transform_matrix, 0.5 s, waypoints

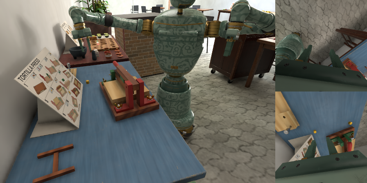R 547 -525 210, 14 21 -97, -56 82 10, 35. L 457 298 213, 19 -7 -98, 93 -32 20, 60. Base. Camera 1395 115 483, -81 -29 -51, -32 95 -3
right matrix: -0.817 -0.560 0.138 0.547 -0.527 0.822 0.214 -0.525 -0.233 0.102 -0.967 0.210; gripper: 0.035
left matrix: 0.331 0.925 0.186 0.457 0.944 -0.325 -0.065 0.298 0.000 0.197 -0.980 0.213; gripper: 0.060
base: 0.000 0.000 0.000

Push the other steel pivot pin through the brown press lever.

right matrix: -0.831 -0.021 0.555 0.559 -0.016 1.000 0.013 -0.647 -0.556 0.002 -0.832 0.194
left matrix: 0.331 0.925 0.186 0.457 0.944 -0.325 -0.064 0.298 0.001 0.197 -0.981 0.212
